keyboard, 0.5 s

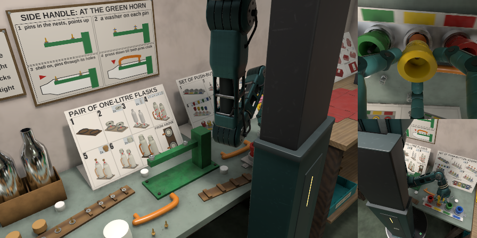R 336 542 962, 0 100 0, -98 0 -17, 48, tips 0 -32 152, 28 16 153, -28 16 153. Base. Camera 1391, -2 44 90, 100 5 0

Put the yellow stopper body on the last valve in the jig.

> f37 x15
